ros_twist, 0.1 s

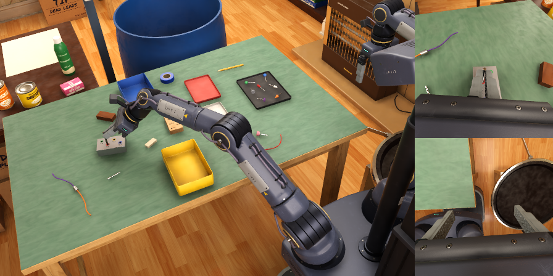R 356 -267 179, 0 0 -100, 0 -100 0, 110. L 658 600 81, 35 71 -62, 90 -44 1, 5. Base. Camera -449 670 1017, 67 -26 -69, -44 -89 -9

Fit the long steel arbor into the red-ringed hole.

right_twist: {linear: {x: 0.000, y: 0.000, z: 0.000}, angular: {x: 0.00, y: 0.00, z: 0.00}}
right_gripper: {position: 0.110}
left_twist: {linear: {x: -0.001, y: -0.001, z: -0.024}, angular: {x: 0.00, y: 0.00, z: 0.00}}
left_gripper: {position: 0.000}
cmd_vel: {linear: {x: 0.000, y: 0.000}, angular: {z: 0.00}}
